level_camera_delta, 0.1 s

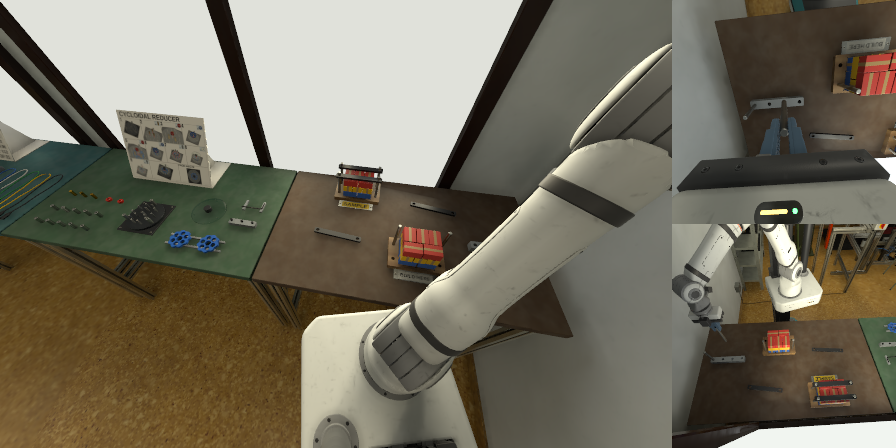R 565 457 396, 1 100 0, -98 1 18, 11. Base. Camera 741, 0 79 61, 100 0 0

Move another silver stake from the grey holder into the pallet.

R434501470500500501496 B500500500
